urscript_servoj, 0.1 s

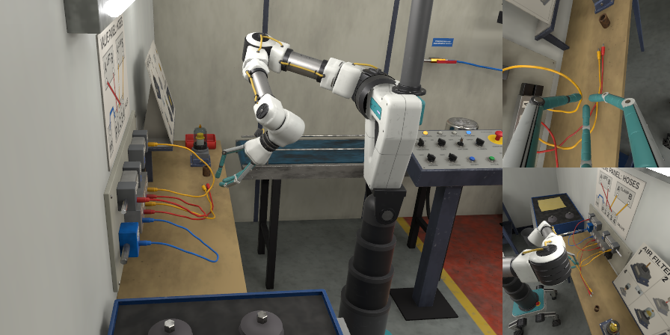R joints 106 24 -110 128 -123 97 127, 485 -94 995, 64 -25 -73, -67 27 -69, 17, tips 0 -18 199, 11 6 199, -12 7 199. Torso joints 387. Base. Camera 427 1265 1656, -2 -91 -41, -100 0 4
servoj([1.8504, 0.4209, -1.9210, 2.2353, -2.1529, 1.6885, 2.2176])
rq_move(231)
set_thumb([0.000, -0.018, 0.199])
set_index([0.011, 0.006, 0.199])
set_middle([-0.012, 0.007, 0.199])
set_torso([0.387])
set_base([0.000, 0.000, 0.0000])

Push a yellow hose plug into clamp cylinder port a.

servoj([1.8079, 0.5200, -1.9973, 2.2167, -2.2184, 1.6774, 2.2583])
set_index([0.011, 0.006, 0.200])
set_torso([0.389])
